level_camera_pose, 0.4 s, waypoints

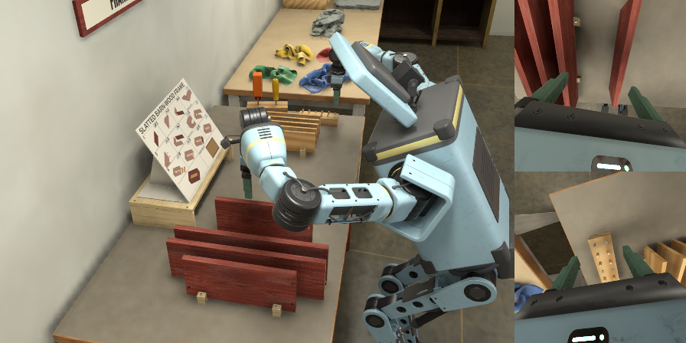R 322 986 2086, 1 100 0, -24 0 -97, 79. L -32 850 1237, 0 100 2, 37 -2 93, 110. Base. Camera 1117, -2 55 84, 100 3 0
R581747772501600500476500403079 L492713559500600502537498593110 B500500500

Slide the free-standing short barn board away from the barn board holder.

R581747772500600500476500403079 L492712560500600501538499593110 B487451453
